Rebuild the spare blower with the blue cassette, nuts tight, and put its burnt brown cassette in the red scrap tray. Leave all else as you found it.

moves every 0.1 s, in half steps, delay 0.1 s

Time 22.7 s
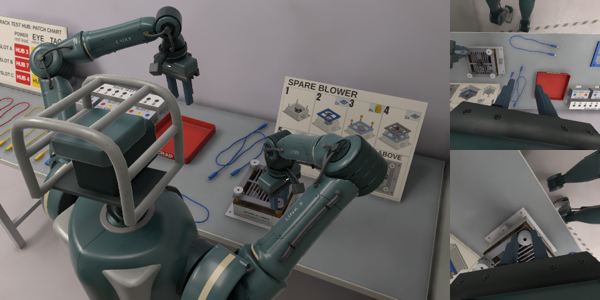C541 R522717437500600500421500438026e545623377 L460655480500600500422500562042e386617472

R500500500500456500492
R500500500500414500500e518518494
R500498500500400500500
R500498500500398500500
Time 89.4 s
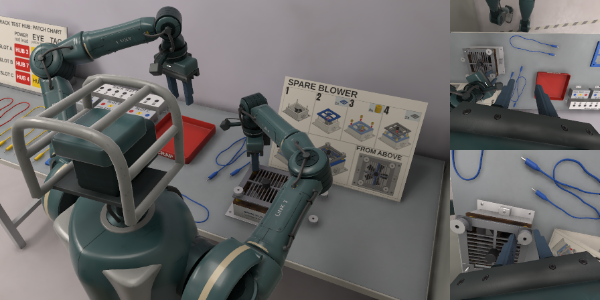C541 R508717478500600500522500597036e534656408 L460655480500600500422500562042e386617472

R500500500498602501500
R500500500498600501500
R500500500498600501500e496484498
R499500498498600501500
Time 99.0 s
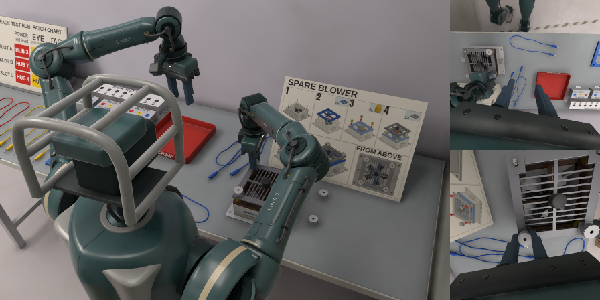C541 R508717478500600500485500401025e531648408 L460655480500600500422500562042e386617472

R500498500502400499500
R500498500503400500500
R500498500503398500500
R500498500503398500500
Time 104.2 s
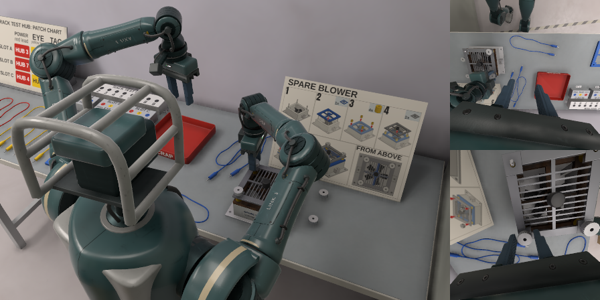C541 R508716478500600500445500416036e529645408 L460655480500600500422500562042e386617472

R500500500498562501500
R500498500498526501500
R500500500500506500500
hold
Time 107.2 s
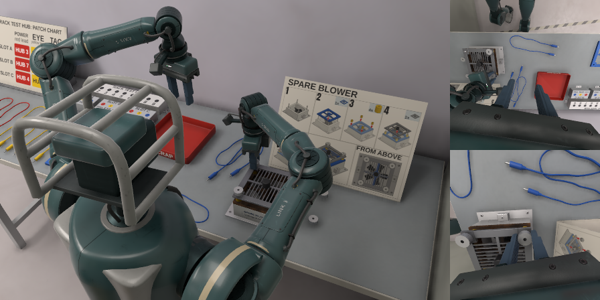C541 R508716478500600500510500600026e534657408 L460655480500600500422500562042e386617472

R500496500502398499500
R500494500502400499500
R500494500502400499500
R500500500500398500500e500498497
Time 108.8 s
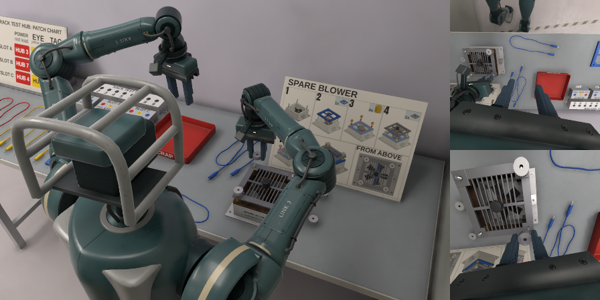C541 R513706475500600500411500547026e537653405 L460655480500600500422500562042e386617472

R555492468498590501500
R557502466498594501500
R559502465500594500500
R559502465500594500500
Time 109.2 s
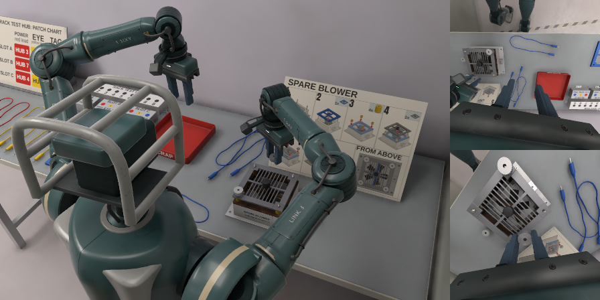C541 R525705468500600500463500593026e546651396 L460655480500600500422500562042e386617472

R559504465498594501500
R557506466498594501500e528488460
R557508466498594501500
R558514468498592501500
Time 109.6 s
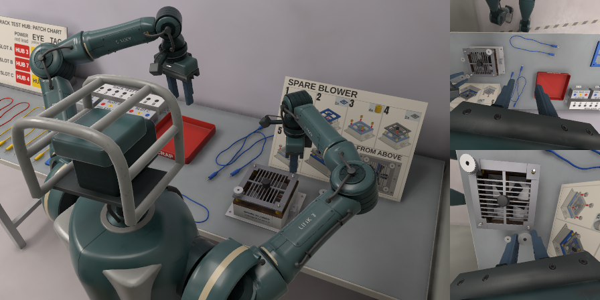C541 R538706460500600500533500594026e553650387 L460655480500600500422500562042e386617472

R558528468498592501500
R555550468500590500500
R551570471500580500500
R536586479500560500500
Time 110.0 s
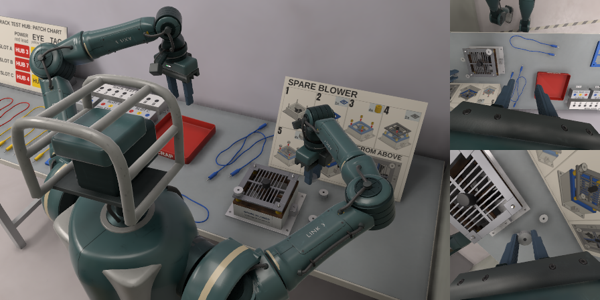C541 R550717453500600500584500554026e559654379 L460655480500600500422500562042e386617472

R523594488500540500500
R511584495500520500500
R505570496
R500548500
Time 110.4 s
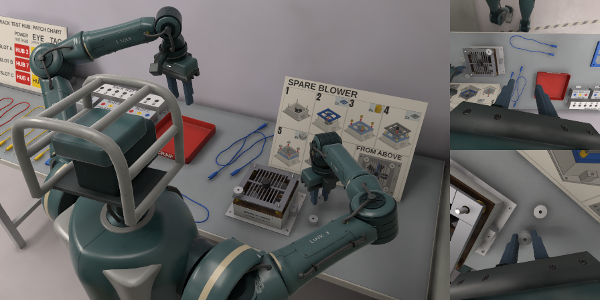C541 R553735451500600500593501537026e560662379 L460655480500600500422500562042e386617472

R500532500500500500516
R500516500
hold
hold
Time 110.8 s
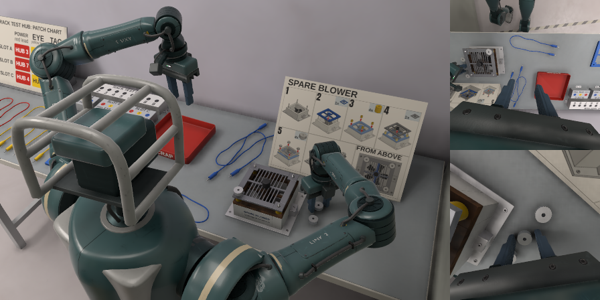C541 R553740451500600500593500537042e560665380 L460655480500600500422500562042e386617472

R500500500
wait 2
R500476500
R500450500e499466496
R500424500e500458493
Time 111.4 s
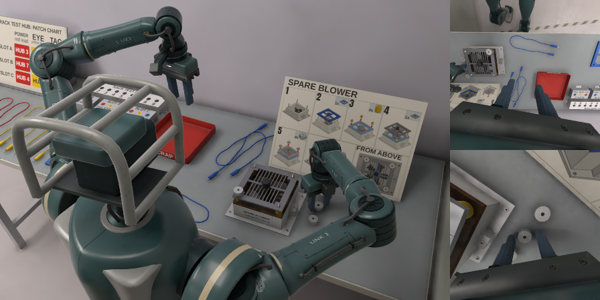C541 R553735451500600500593500537042e560661379 L460655480500600500422500562042e386617472

R497410500e499456491
R487404499
R469408498
R442430498
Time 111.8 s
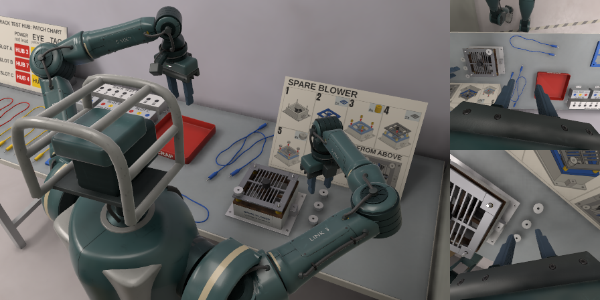C541 R550714451500600500593500536042e559651377 L460655480500600500422500562042e386617472

R420452498500504500500
R413474499500528500500
R416488499498554501500
R423494499498574501500
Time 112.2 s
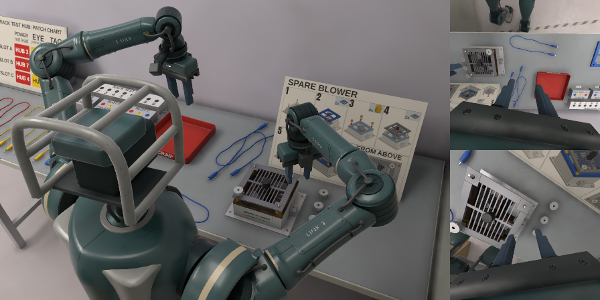C541 R534707451500600500597500522042e557647379 L460655480500600500422500562042e386617472

R430496499498588501500
R433496499498592501500e475470520
R432496497498592501500
R430496499500592500500
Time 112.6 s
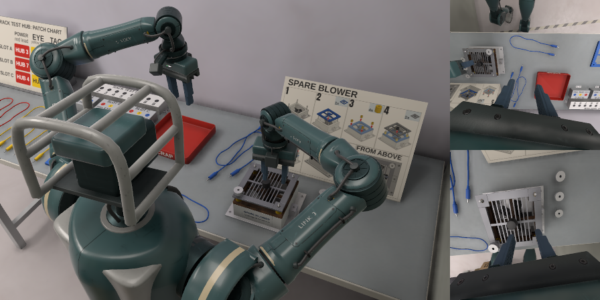C541 R518706451500600500591500458042e552641384 L460655480500600500422500562042e386617472

R430496499500592500500
R433496499500592503500
R436498500500594503500
R447510499498592501500
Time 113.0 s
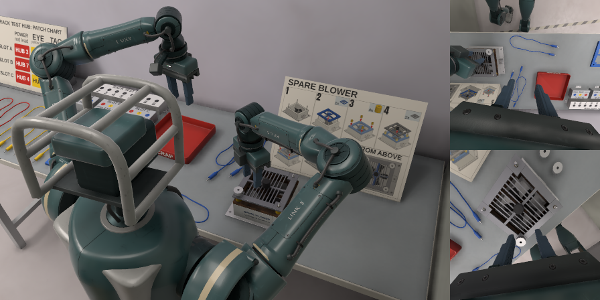C541 R501705451500600500534500406042e543634390 L460655480500600500422500562042e386617472

R457522499498590501500e465476520
R473534500500580500500
R487542499500564500500
R496542501500536500500
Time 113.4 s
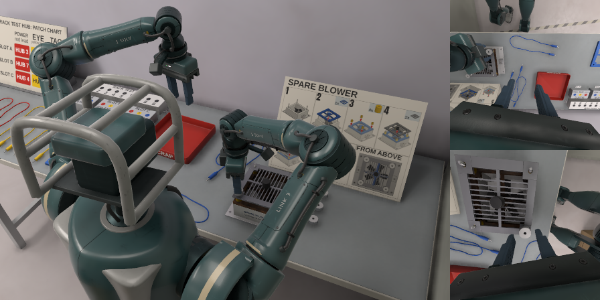C541 R495712451500600500475500403042e537630395 L460655480500600500422500562042e386617473

R500534500
R500520500
hold
hold
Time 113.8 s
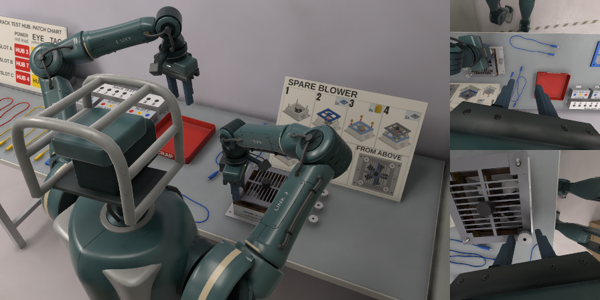C541 R495717451500600500470500405042e537632396 L460655480500600500422500562042e386617473

hold
R500500500500500500488
R501500502500500500474
hold
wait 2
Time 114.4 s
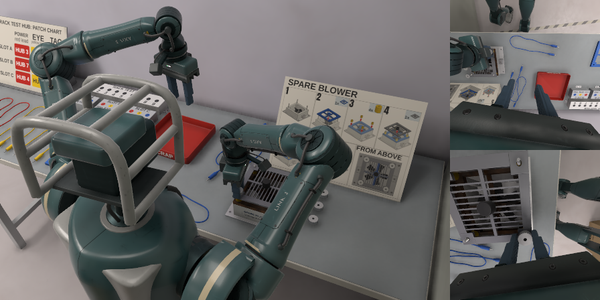C541 R495717451500600500470500405026e537632396 L460655480500600500422500562042e386617473

R500500500501494502500
R500500500501456502500
R500500500500416500500
R500500500500400500500
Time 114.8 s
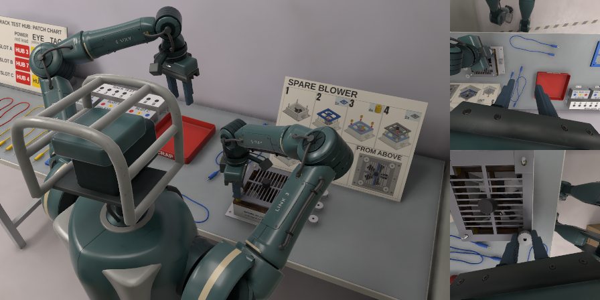C541 R495717451500600500493500400025e539635396 L460655480500600500422500562042e386617473

R500500500502396499500
R500500500502396499500
R500500500502396499500
R500500500503396500500
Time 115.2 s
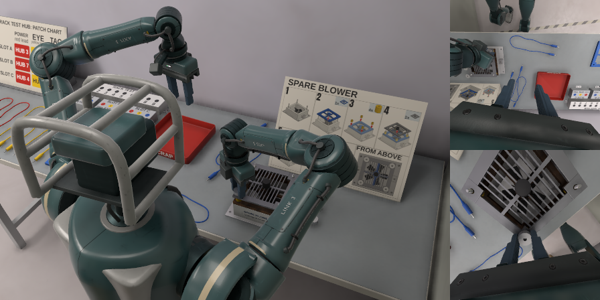C541 R495717451500600500566500425024e541641397 L460655480500600500422500562042e386617473

R500500500501396502500
R500500500501398502500e507516500
R500500500501398502500
R500500500503396500500
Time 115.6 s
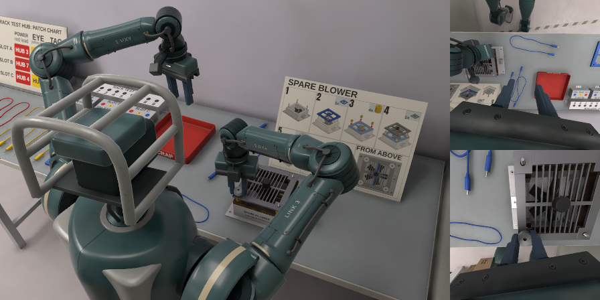C541 R495717451500600499600500494024e543645397 L460655480500600500422500562042e386617472

R500498500503396500500
R500498500500398500500
R500498500500396500500
R500498500500396500500e504510499
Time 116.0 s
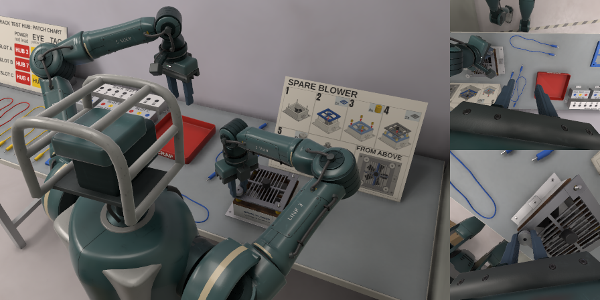C541 R495717451500600500574500567024e545649397 L460655480500600500422500562042e386617472

R500498500501398502500
R500498500503396500500
R501498502502396499500
R501498502502396499500
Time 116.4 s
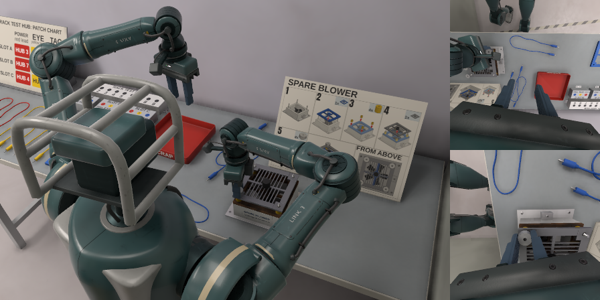C541 R495717451500600500514500599024e545651397 L460655480500600500422500562042e386617472

R501498502502396499500e503504498
R501498502502396499500
R501498502503396500500
R501498502503396500500
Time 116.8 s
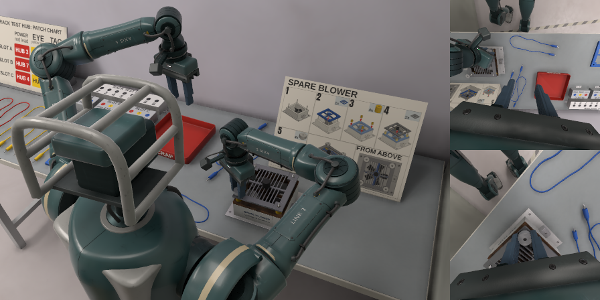C541 R495717451500600499439501580024e546653397 L460655480500600500422500562042e386617472

R501498502503396500500
R501498502503396500500
R501498502503402500511e502502499
R501498502503436500500
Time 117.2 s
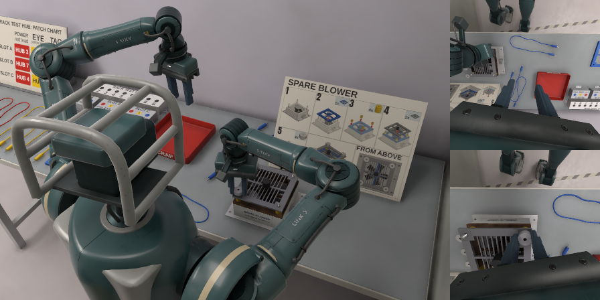C541 R495717451500600499401500512024e546656397 L460655480500600500422500562042e386617472

R500500500501482502500
R497502500500536500500
R500500500500580500500
R500500500500598500500
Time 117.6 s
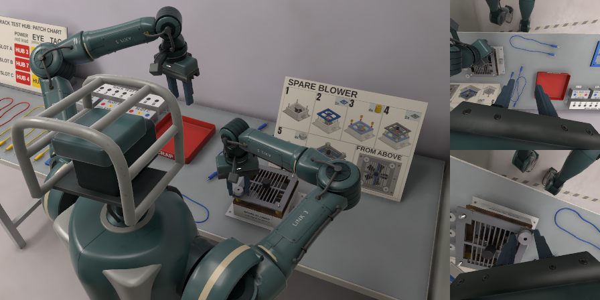C541 R495717451500600500400500505035e546656397 L460655480500600500422500562042e386617472

R500500500498602501500
R499500498498602501500
R500500500500602500500
R500500500500600500500e496486501
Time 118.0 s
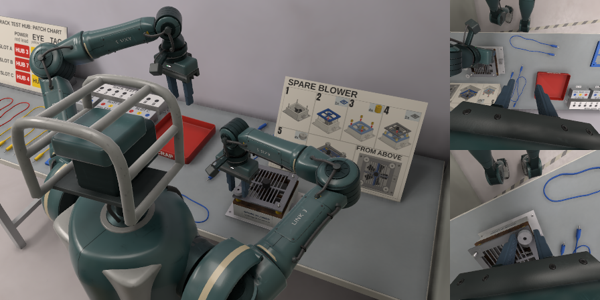C541 R495717451500600500433500574035e546654397 L460655480500600500422500562042e386617473

R500500500498602501500
R500500500498602501500
R500500500500600500500
R500500500500602500500e496482498
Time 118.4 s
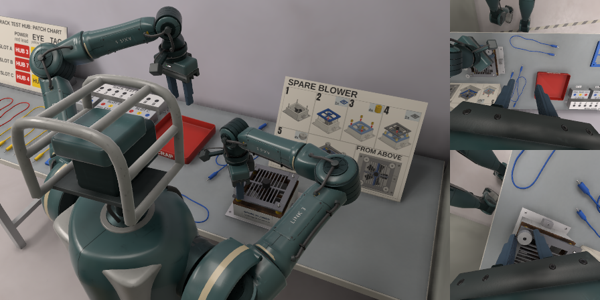C541 R495717451500600500503500600035e545651397 L460655480500600500422500562042e386617472

R500500500500602500500
R500500500498602501500
R500500500498600501500
R500500500500600500500
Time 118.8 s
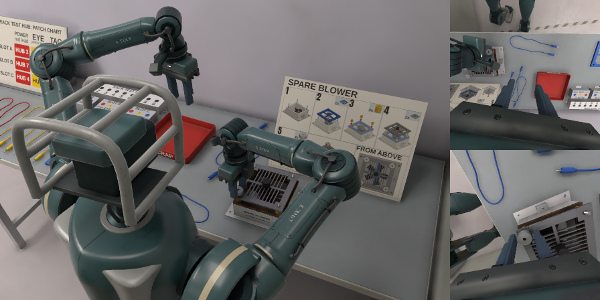C541 R495717451500600499573501569035e545648397 L460655480500600500422500562042e386617472

R500500500500602500500
R500500500500602500500e493476497
R500500500500600500500
R499500498498600501500
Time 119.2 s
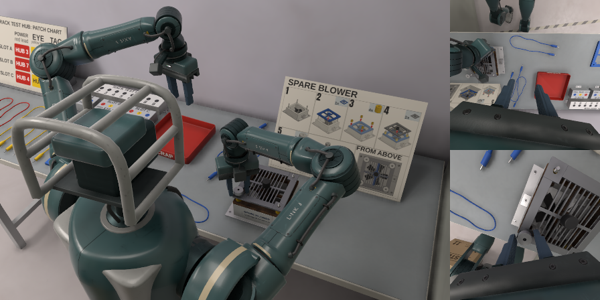C541 R495717451500600500600500498035e543644396 L460655480500600500422500562042e386617472

R500500500498602501500
R500500500500602500500
R500500500500602500500
R500500500498600501500
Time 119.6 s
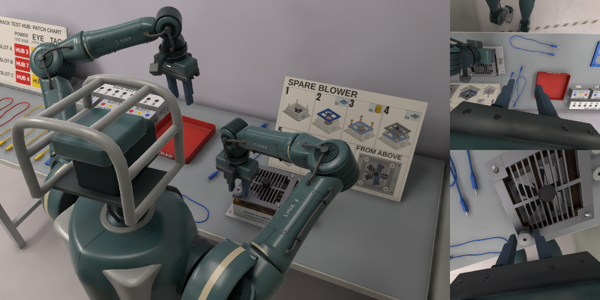C541 R495717451500600501570501429035e541640396 L460655480500600500422500562042e386617472

R500500500498600501500
R500500500500602500500e483472500
R500500500500602500500
R500500500498600501500
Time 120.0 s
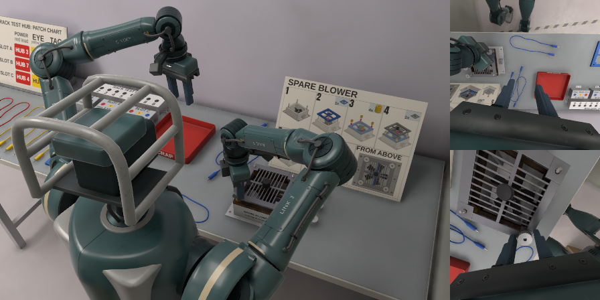C541 R495717451500600501500501400035e538634396 L460655480500600500422500562042e386617472

R500500500498594501485
R500500500500562500500
R500500500500526500500
hold
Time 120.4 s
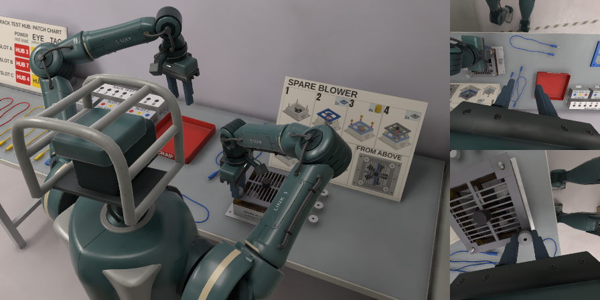C541 R495717451500600501446501416026e536631396 L460655480500600500422500562042e386617473

hold
R500500500500500500492
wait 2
R500500500500458500500
R500500500500414500500
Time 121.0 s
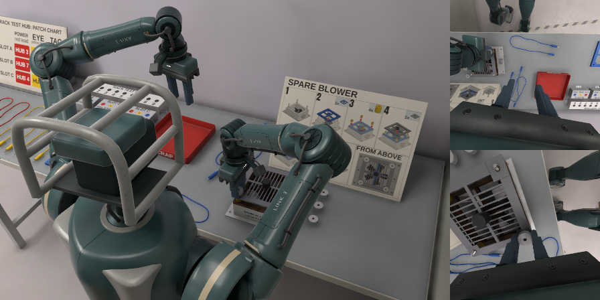C541 R495717451500600500457500410026e537632396 L460655480500600500422500562042e386617473

R500500500500400500500
R500500500500400500500
R500500500502398499500
R500500500502398499500
